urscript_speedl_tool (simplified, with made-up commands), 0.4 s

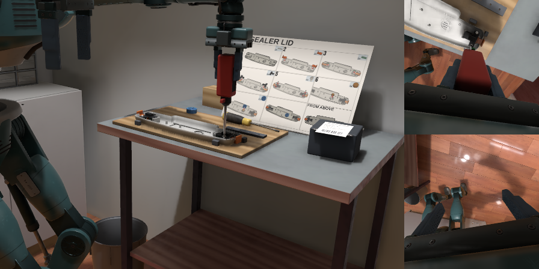R -209 96 701, 0 100 0, -12 0 -99, 110. L 73 183 1116, 1 100 0, 90 -1 -44, 42. Base. Camera 384, 1 30 95, 100 -4 0

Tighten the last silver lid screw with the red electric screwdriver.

right: speedl(in_tool([0.000, 0.000, 0.000, 0.00, 0.00, 0.00]), a=5)
right: rq_move(0)
left: speedl(in_tool([0.000, 0.000, 0.001, 0.00, 0.00, 0.00]), a=5)
left: rq_move(181)
set_base([0.000, 0.000, 0.000])
